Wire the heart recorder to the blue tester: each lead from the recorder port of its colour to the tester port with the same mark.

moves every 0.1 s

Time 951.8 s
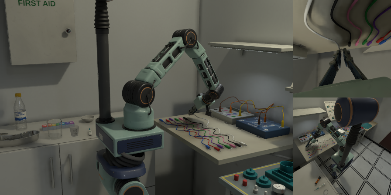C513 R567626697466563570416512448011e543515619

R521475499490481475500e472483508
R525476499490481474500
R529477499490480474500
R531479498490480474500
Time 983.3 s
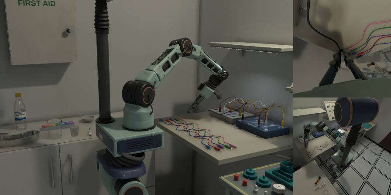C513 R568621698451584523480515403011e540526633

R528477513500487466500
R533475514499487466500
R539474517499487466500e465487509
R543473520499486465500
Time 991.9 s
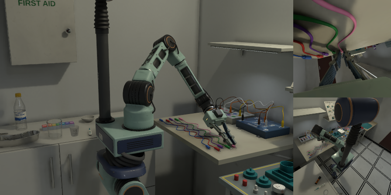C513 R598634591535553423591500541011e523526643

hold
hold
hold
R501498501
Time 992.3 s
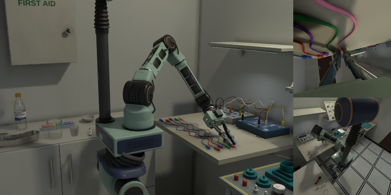C513 R598634591535553423591500541011e523526643

R501494502502501499500
R503486503507504497500
R506479506512508495500
R511472513519513492500
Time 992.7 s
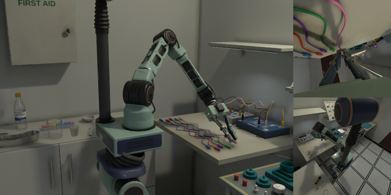C513 R600627593532561428594489533011e523519638

R517468521525516488500
R520466526527516486500
R522466530528515485500
R521470532528515486500
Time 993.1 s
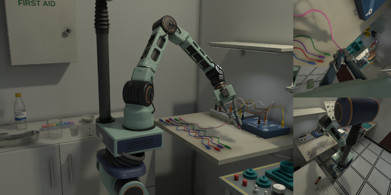C513 R608614603532578447594465504011e522503623

R520476532528514486500e492481476
R518481531529514486500e491484478
R516484530530514487500
R516489529530514489500
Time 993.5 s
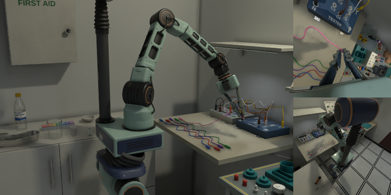C513 R615606617540588475582453466011e518495612

R517494531531514490500
R520498533531515492500
R523499534530516494500
R532499538529517495500
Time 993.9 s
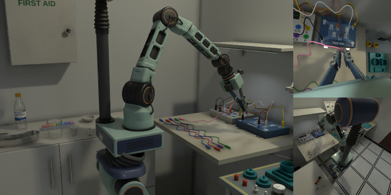C513 R626604633550586508561471426011e521493606

R538500542527516497500
R544501544522513500500
R547501543517511501500
R541507536511508502500
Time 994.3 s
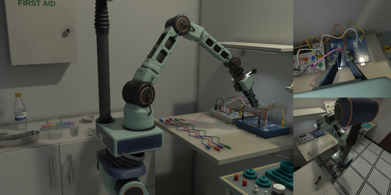C513 R643603650553582521545494411011e535502608

R532515528506504503500
R521523517502502504500
R510527508500500504500
R503522502499500502500
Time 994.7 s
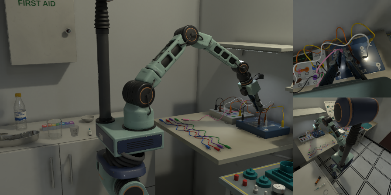C513 R653613658549584522541501409011e546513614

R500514500
R499506501
R499503500
hold
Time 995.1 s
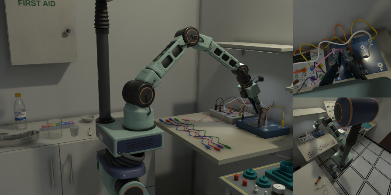C513 R653615658549585522541500409011e547515615

hold
R500500500
hold
R500501500
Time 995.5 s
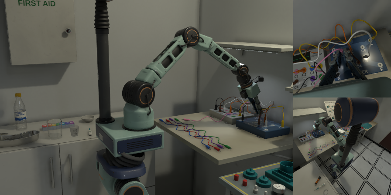C513 R653615658549585522541500409011e547515615

R500504500
R500507500
R500508500
R500507500
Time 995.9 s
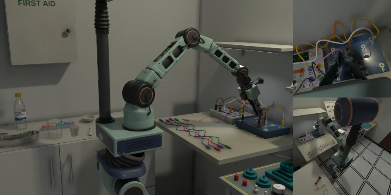C513 R653618658549585522541500409011e548516615

R500507500
R500507500
R500509500
R499512499
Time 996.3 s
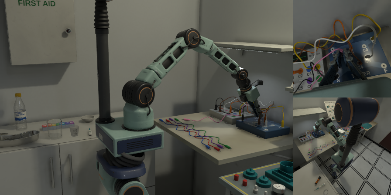C513 R653620658549584522541500409011e549517615

R499515499499500502500
R498515499
R498516499498500503500
R498516499
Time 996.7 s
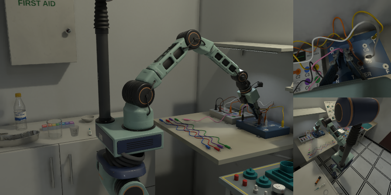C513 R653622658549584522541500409011e550518615

hold
R498511498499500503500
R499506499499500502500
R499502499500500501500
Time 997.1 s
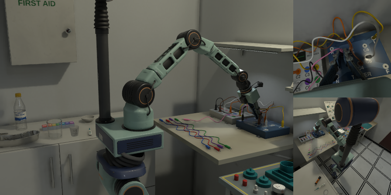C513 R653622658549584522541500409011e550518615

R499501499
hold
hold
R499501499499500500510
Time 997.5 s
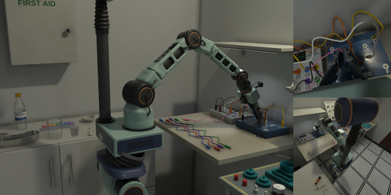C513 R653622658549584523541500409011e550518615

hold
hold
hold
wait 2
R498496499
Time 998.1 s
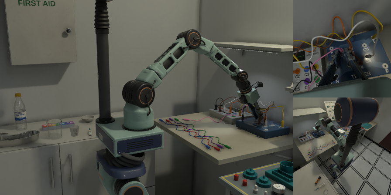C513 R653623658549584522541500409021e549518615

R495490498
R490479496
R484469494
R478460492500501502500
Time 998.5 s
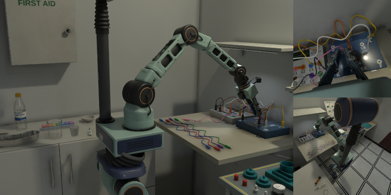C513 R649614656549584522541500409021e544511613

R473457493500502504500e470473493
R463464498500503508500e468477497
R452476505499505513500e471482500
R443492512499507517500e477489504
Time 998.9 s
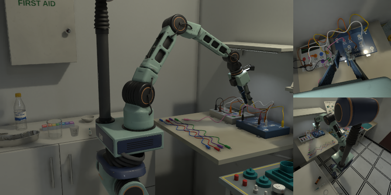C513 R633599655541589520537504407021e531500611

R438505516499508519500e482494507
R436514519499508520500e487499509
R437518521499508521500e493502510
R439522522499507522500e499507512
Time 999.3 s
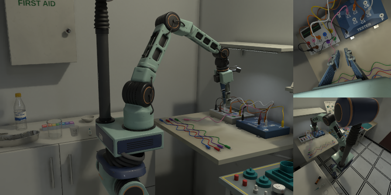C513 R606603663516597516523512403021e525499614

R441525524499507523500e505512515
R445528527499508526500e515520519
R450529530499509529500e525529523
R460530529499509532500
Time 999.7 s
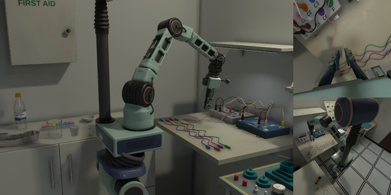C513 R582614674482597514506516401021e530506622

R470528527498509533500
R482525524498510534500
R490521520499510534500
R495517513499510533500
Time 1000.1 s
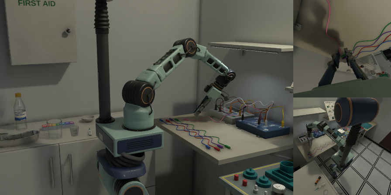C513 R573624684440579516486509401021e550532629

R497512509499510530500
R498508505500508523500
R499505502500505515500
R499502500500503507500
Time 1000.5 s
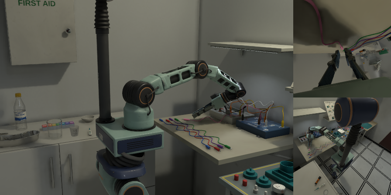C513 R572628687420555523473500404021e562555626

hold
hold
hold
R495502502
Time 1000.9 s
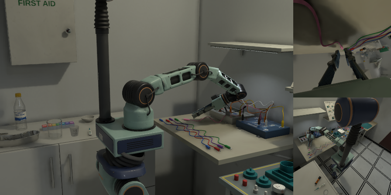C513 R572628687419553524472500404021e562556626

R489503504500501500500
R483505506
R480507506500501500500
R483510505
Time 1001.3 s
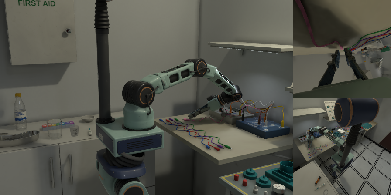C513 R565630689419553525471500404021e560551628

R489511503
R494510501
R497507501
hold
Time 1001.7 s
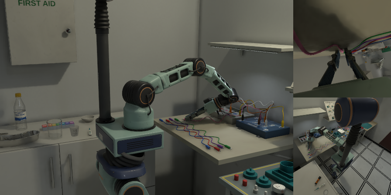C513 R562634690419553525471500404021e559551629

hold
R500503500500500500480
hold
hold
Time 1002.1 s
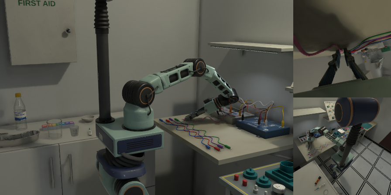C513 R562634690419553525471500404016e559551629

hold
hold
hold
hold
hold
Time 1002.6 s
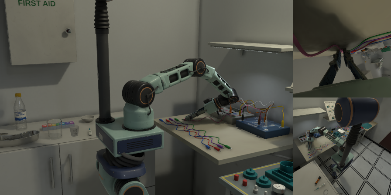C513 R562634690419553525471500404011e559551629

R501499502
R501495502500500497500
R504487502500498492500
R509480502501495486500
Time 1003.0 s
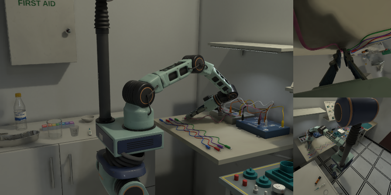C513 R564630691423559524473503404011e557547629

R518475504501492479500
R524475506501491473500e471461507
R525475508502490469500
R521477507501489468500
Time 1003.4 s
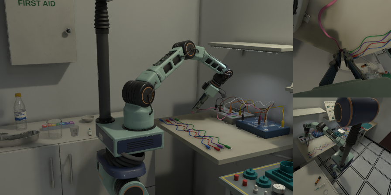C513 R573620693450585516490513401011e546531631

R515479506501489467500
R508482505501489467500
R506483504501489467500
R509483505501489468500
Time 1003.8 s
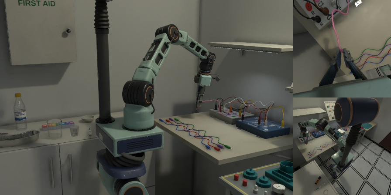C513 R577613695487598514510515402011e526512631

R521482509501489469500
R533482514501490471500
R546483518501491475500
R555486519501492479500
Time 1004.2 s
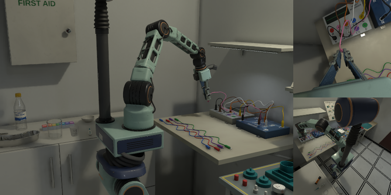C513 R593604701530594517533507406011e514507631

R560491519501493482500
R558497517501495485500
R547508514501496489500
R534519510501497492500
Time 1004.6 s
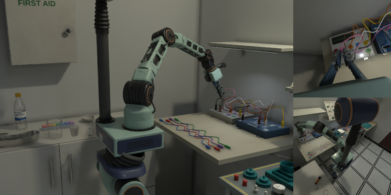C513 R614604708545587520540501408011e521516637

R519525506501498495500
R508527502
R502522500
R500514499
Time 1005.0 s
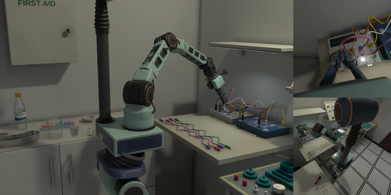C513 R619614709548585522542500409011e524522640

hold
R500502499
R500501500
hold
R500501500
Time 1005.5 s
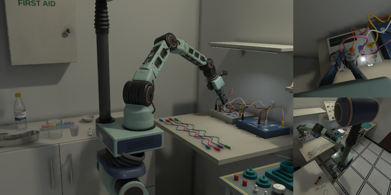C513 R619615709548585522541500409011e525523641

R500504500501500499500
R500508500502500498500
R500509500
R500508501
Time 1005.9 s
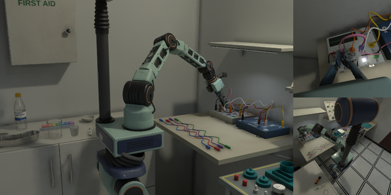C513 R619618709550584523541501409011e524523641

R500508500
R500508500
R500509500
R500512500500500501500
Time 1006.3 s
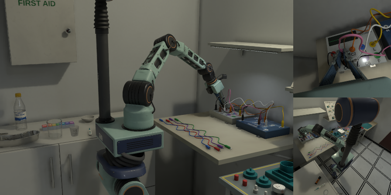C513 R619620709550583524542501409011e524524642

R499515499499500502500
R499516499
R499517498499500503500
R499517498
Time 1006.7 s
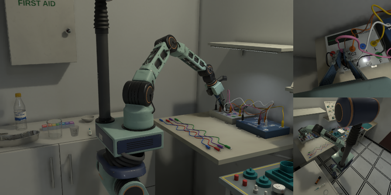C513 R619622709549584524542502409011e525525642

hold
R498512499
R499507499499501501500
R499503500499500500500
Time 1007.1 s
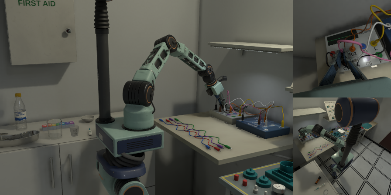C513 R619622709550583524541501409011e525525642

R500502500
hold
hold
hold
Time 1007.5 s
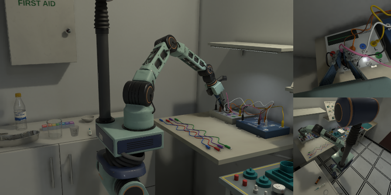C513 R619622709550584524542501409011e525525642

R500501500500500500510
hold
R500501500
hold
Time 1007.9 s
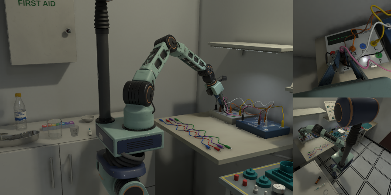C513 R619622709550584524542501409021e525525642

hold
hold
hold
hold
R500497500
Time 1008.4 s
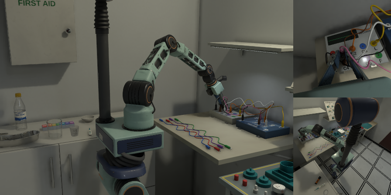C513 R619622709550584524542501409021e525525642

R500491500e496497500
R500479500
R500468501
R500460500
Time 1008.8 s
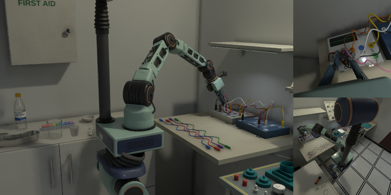C513 R619614709550584524542501409021e523522641

R500460500
R501468501
R501480500
R501490500
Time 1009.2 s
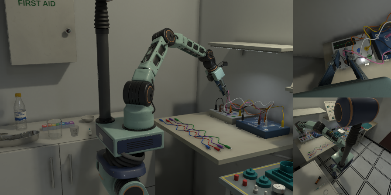C513 R619600709549584524542501409021e522517637

hold
hold
hold
hold
R494500497501503503500
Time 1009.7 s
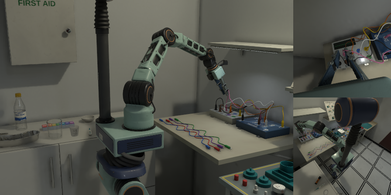C513 R619599709550584524542501409021e522517637

R487499494502505507500
R478498490505509513500
R470498485507513519500
R465500481508516523500
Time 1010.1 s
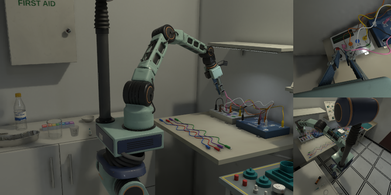C513 R610599705537590524528514405021e521512633

R463502481508518526500
R462507482508518528500
R463510482508518527500
R462514481509519527500
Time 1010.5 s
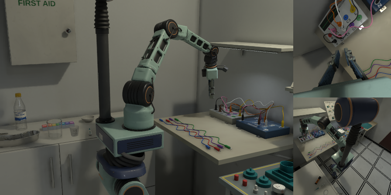C513 R594601697508595529493530405021e524506625

R461518480509519528500e509492483
R460521480509519528500
R459524480509519527500
R457525478509520526500
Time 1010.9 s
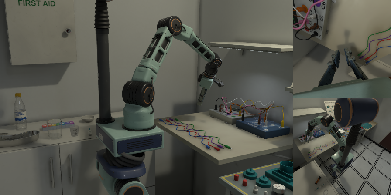C513 R576610689481588544454531417021e528502617

R457526478509520526500
R457526479510520526500
R460526481510519526500
R468524486509518524500e525514497
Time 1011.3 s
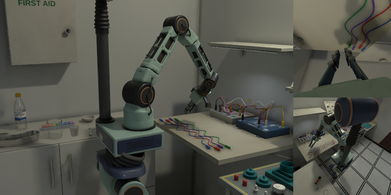C513 R560619681468572561425520437021e535502609

R475522491508517522500
R484516496506512517500
R491510498504508511500
R497504500502504505500
